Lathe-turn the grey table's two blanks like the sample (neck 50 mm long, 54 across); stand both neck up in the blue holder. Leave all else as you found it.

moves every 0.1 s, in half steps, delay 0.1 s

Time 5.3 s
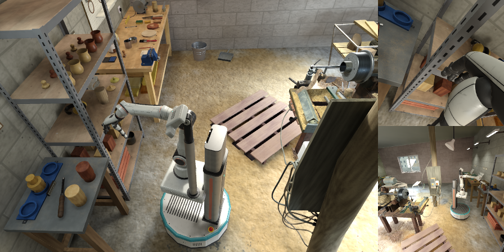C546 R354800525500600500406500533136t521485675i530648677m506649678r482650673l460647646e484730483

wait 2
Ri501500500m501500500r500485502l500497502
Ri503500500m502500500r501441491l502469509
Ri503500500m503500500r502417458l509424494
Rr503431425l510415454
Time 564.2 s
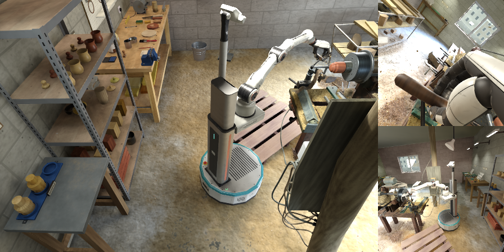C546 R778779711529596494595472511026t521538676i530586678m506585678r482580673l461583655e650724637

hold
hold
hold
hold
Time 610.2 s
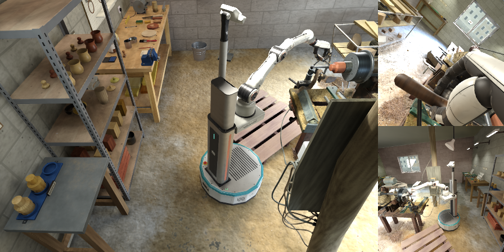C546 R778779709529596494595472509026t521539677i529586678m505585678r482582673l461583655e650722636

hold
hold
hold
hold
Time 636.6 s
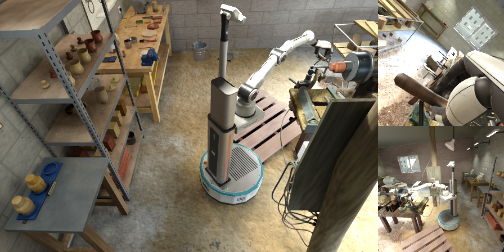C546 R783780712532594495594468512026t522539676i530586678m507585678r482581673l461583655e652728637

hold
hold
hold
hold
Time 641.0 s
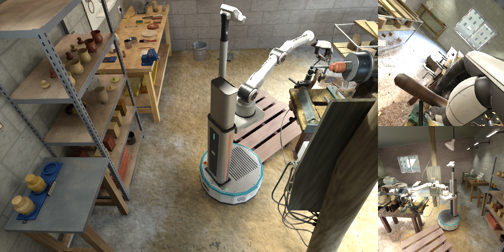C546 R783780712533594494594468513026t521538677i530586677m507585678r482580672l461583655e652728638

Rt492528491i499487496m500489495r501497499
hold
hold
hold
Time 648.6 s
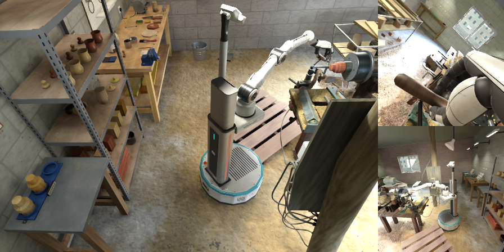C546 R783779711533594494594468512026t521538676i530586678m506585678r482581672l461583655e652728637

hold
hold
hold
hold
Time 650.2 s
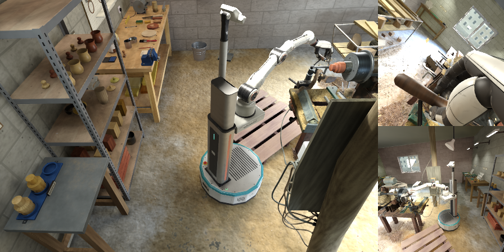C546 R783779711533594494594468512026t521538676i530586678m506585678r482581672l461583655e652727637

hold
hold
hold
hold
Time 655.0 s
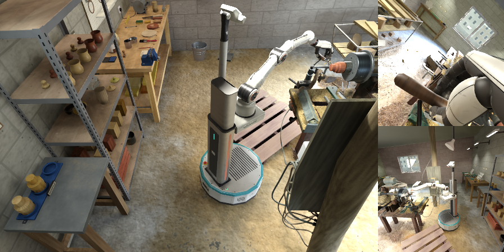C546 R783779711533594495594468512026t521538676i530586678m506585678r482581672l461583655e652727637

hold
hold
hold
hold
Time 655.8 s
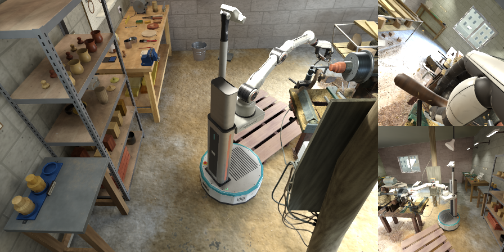C546 R783779711533594495594468512026t521538676i530586678m506585678r482581672l461583655e652727637

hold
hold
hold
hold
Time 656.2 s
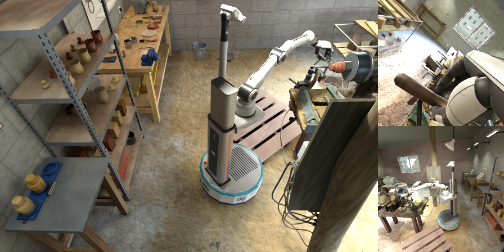C546 R783779711533594495594468512026t521538676i530586678m506585678r482581672l461583655e652727637

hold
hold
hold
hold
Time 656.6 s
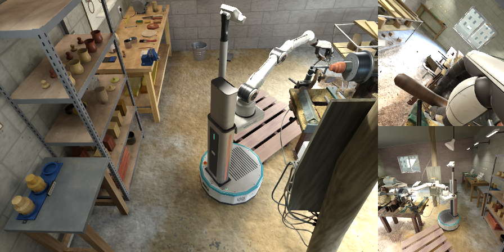C546 R783779711533594495594468512026t521538676i530586678m506585678r482581672l461583655e652727637

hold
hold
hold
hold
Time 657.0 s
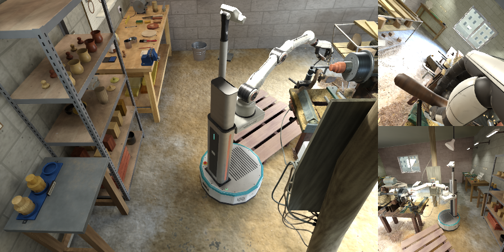C546 R783779711533594495594468512026t521538676i530586678m506585678r482581672l461583655e652727637

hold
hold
R500496487
hold
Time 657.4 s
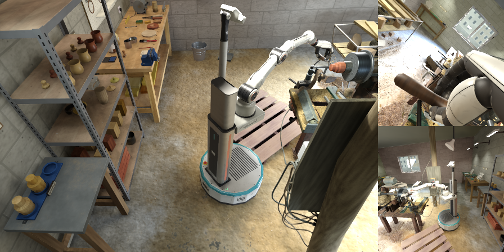C546 R783779711533594495594468512026t521538676i530586678m506585678r482581672l461583655e652727637

hold
hold
hold
hold
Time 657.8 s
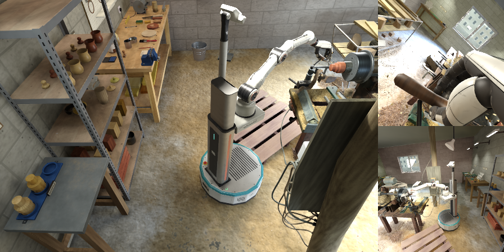C546 R783779711533594495594468512026t521538676i530586678m506585678r482581672l461583655e652726637

hold
hold
hold
hold
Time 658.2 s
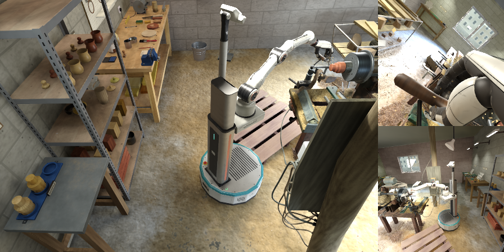C546 R783779711533594495594468512026t521538676i530586678m506585678r482581672l461583655e652726637

hold
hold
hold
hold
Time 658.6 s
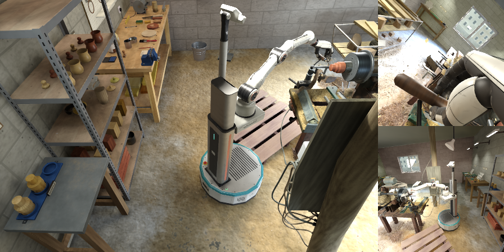C546 R783779711533594495594468512026t521538676i530586678m506585678r482581672l461583655e652726637

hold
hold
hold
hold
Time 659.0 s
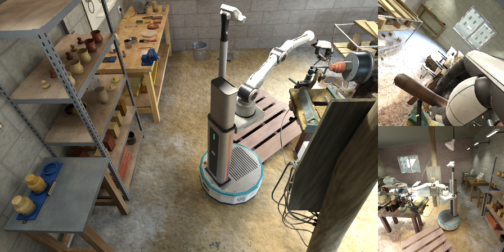C546 R783779711533594495594468512026t521538676i530586678m506585678r482581672l461583655e652726637

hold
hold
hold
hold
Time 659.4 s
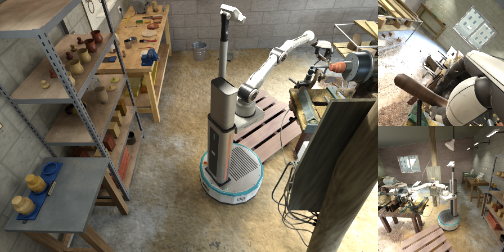C546 R783779711533594495594468512026t521538676i530586678m506585678r482581672l461583655e652726637

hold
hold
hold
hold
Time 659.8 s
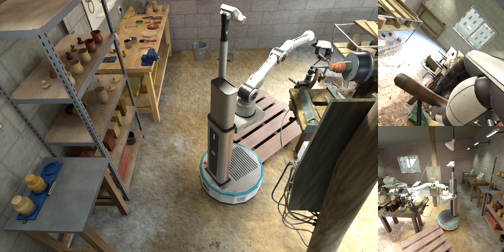C546 R783779711533594495594468512026t521538676i530586678m506585678r482581672l461583655e652726637

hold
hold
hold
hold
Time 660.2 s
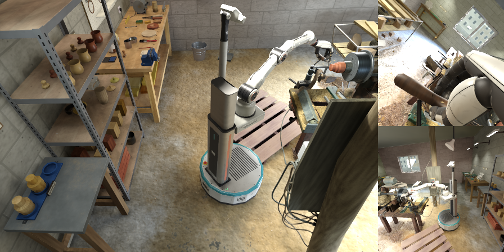C546 R783779711533594495594468512026t521538676i530586678m506585678r482581672l461583655e652726637

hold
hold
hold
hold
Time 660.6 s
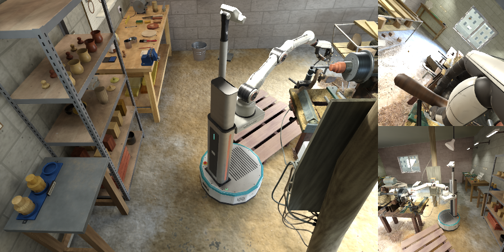C546 R783779711533594495594468512026t521538676i530586678m506585678r482581672l461583655e652726637

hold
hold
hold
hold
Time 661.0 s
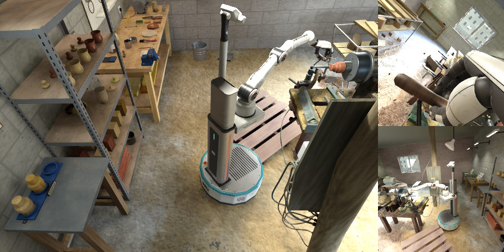C546 R783779711533594495594468512026t521538676i530586678m506585678r482581672l461583655e652726637

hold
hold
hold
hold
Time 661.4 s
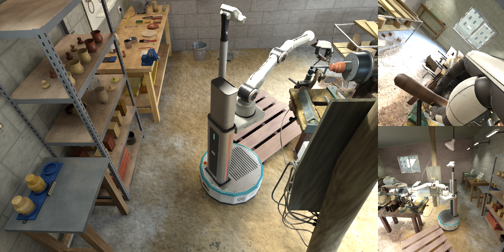C546 R783779711533594495594468512026t521538676i530586678m506585678r482581672l461583655e652726637

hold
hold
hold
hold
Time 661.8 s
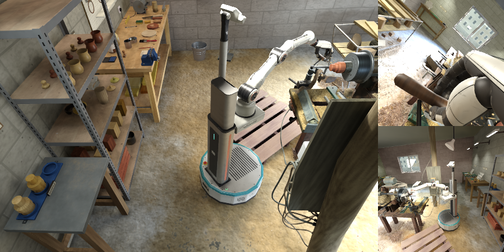C546 R783779711533594495594468512026t521538676i530586678m506585678r482581672l461583655e652726637

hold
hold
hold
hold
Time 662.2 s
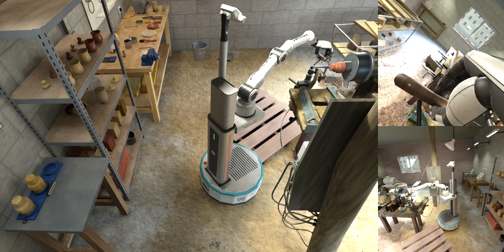C546 R783779711533594495594468512026t521538676i530586678m506585678r482581672l461583655e652726637

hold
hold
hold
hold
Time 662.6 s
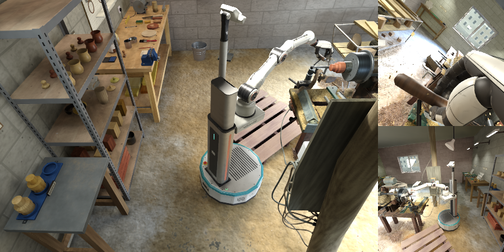C546 R783779711533594495594468512026t521538676i530586678m506585678r482581672l461583655e652726637

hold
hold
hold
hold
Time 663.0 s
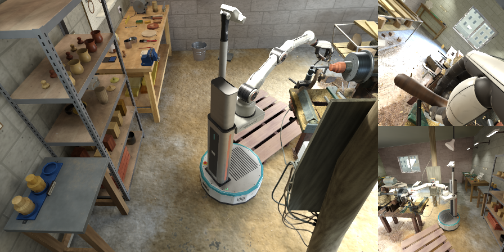C546 R783779711533594495594468512026t521538676i530586678m506585678r482581672l461583655e652726637

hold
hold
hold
R501494488
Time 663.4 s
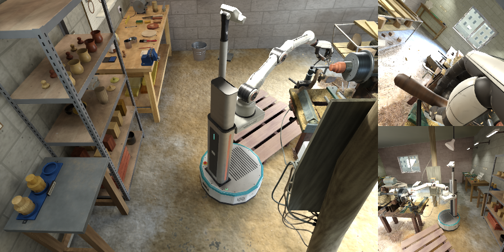C546 R783779711533594495594468512026t521538676i530586678m506585678r482581672l461583655e652726637

R500494487500502500500
hold
hold
R503496487
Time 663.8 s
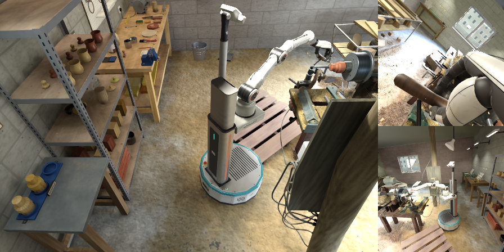C546 R783779711533594495594468511026t521538676i530586678m506585678r482581672l461583655e652726637

hold
hold
hold
hold
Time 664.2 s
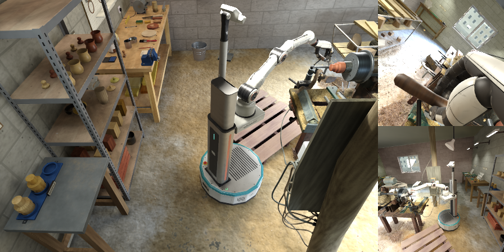C546 R783779711533594495594468511026t521538676i530586678m506585678r482581672l461583655e652726637

hold
hold
hold
hold
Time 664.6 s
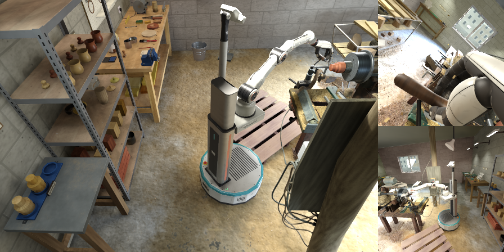C546 R783779711533594495594468511026t521538676i530586678m506585678r482581672l461583655e652726637

hold
hold
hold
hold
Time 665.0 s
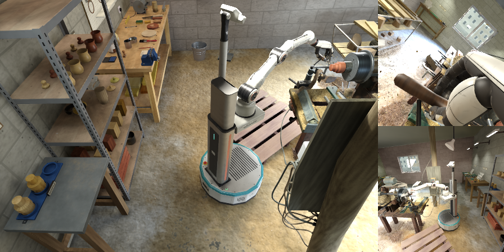C546 R783779711533594495594468511026t521538676i530586678m506585678r482581672l461583655e652726637

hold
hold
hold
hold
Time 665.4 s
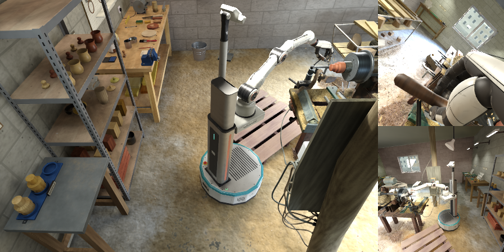C546 R783779711533594495594468511026t521538676i530586678m506585678r482581672l461583655e652726637

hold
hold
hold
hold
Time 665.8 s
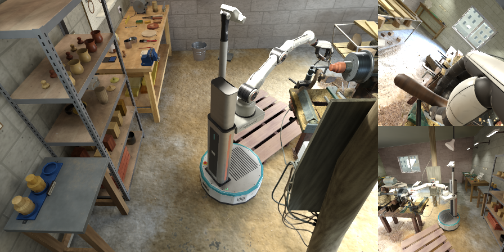C546 R783779711533594495594468511026t521538676i530586678m506585678r482581672l461583655e652726637

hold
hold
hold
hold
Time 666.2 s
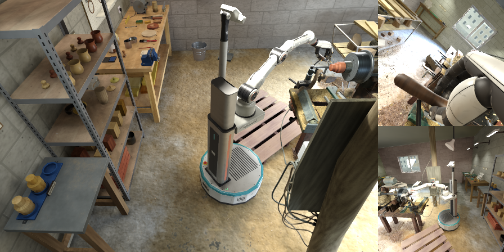C546 R783779711533594495594468511026t521538676i530586678m506585678r482581672l461583655e652726637

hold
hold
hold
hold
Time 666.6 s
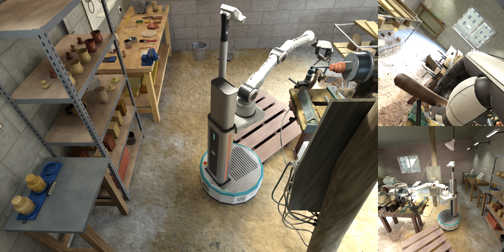C546 R783779711533594495594468511026t521538676i530586678m506585678r482581672l461583655e652726637

Rt493527492i500487496m500489495r501496498
hold
hold
hold
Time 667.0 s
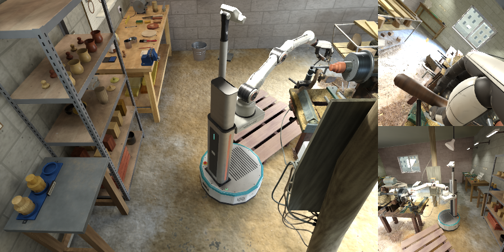C546 R783779711533594495594468511026t521538677i530586678m506585678r483581672l461583655e652726637

hold
hold
hold
hold
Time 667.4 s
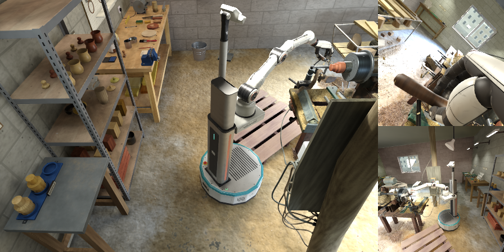C546 R783779710533594495594468511026t521538677i530586678m506585678r483581672l461583655e652726637

R500494487
hold
hold
hold
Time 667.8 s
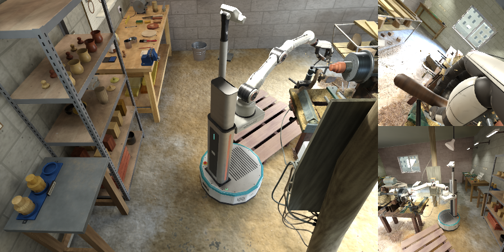C546 R783779710533594495594468511026t521538677i530586678m506585678r483581672l461583655e652726637

hold
Rm500489495r500497499
hold
hold
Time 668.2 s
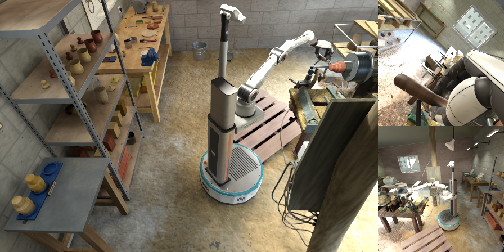C546 R783779710533594495594468511026t521538677i530586678m506585678r482581672l461583655e652726637

hold
hold
hold
hold
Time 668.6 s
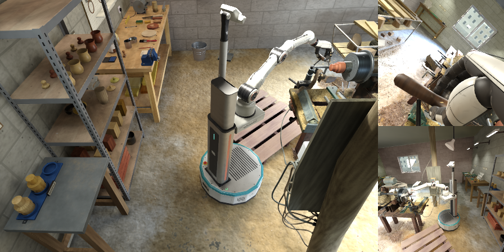C546 R783779710533594495594468511026t521538677i530586678m506585678r482581672l461583655e652726637

hold
hold
hold
hold
